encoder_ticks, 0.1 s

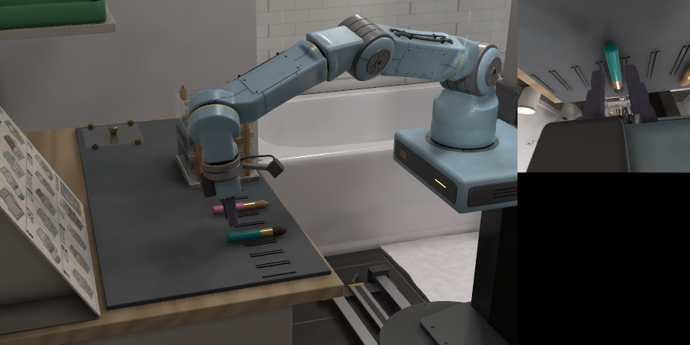R joints -30 69 -22 44 -4 93 -14, 684 274 63, -14 1 -99, -1 -100 -1, 23. Torso joints 505. Base. Camera 967 1447 665, -25 -89 -39, -96 28 -1
1708,2832,1798,2547,2007,3105,1888,23,505,0,0,2048

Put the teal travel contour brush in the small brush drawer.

1708,2832,1798,2546,2007,3105,1888,23,505,0,0,2048
